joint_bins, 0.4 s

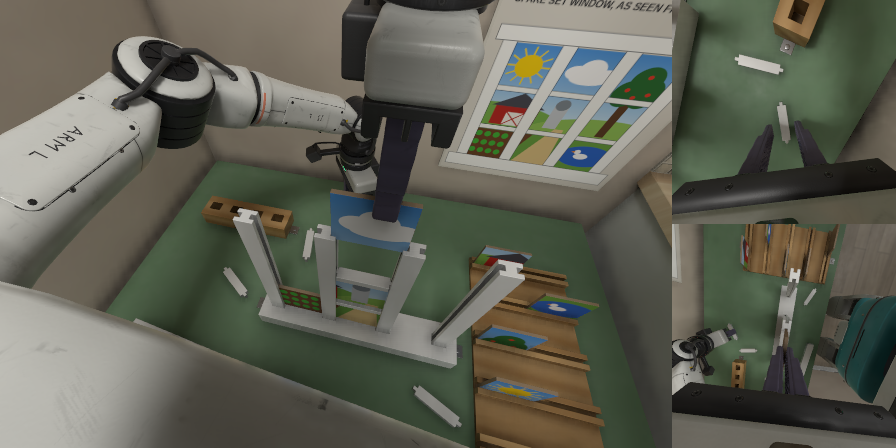R joints 131 8 -99 97 -49 84 -11, 332 33 1126, -1 0 -100, -100 -8 1, 5. L joints 88 10 -122 54 -71 63 -15, 576 123 790, 0 0 -100, 82 57 0, 40. Torso joints 378. Base. Head 18 53. Camera 140 23 1339, 57 19 -80, 31 -95 0

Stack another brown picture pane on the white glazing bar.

116 126 113 146 113 103 137 0 123 126 128 123 127 125 126 79 128 128 128 128 128 128
